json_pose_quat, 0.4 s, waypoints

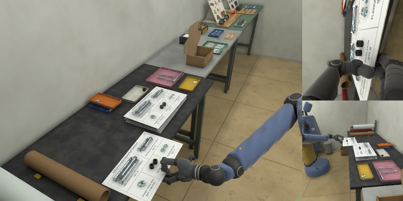R 758 -127 39, 92 29 -25, -24 -7 -97, 3, tips 0 30 120, 15 59 178, -15 51 178. Base. Camera 233 411 881, 60 -58 -55, -71 -70 -2
{"arm": {"position": [0.758, -0.127, 0.039], "rotation": [0.495, -0.637, 0.467, -0.362], "gripper": 0.003, "thumb": [0.000, 0.030, 0.120], "index": [0.015, 0.059, 0.178], "middle": [-0.015, 0.051, 0.178]}, "base": [0.000, 0.000, 0.000]}

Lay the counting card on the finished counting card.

{"arm": {"position": [0.775, -0.125, 0.043], "rotation": [0.516, -0.619, 0.457, -0.377], "gripper": 0.001, "thumb": [0.000, 0.031, 0.123], "middle": [-0.015, 0.051, 0.179]}, "base": [-0.001, 0.000, 0.000]}
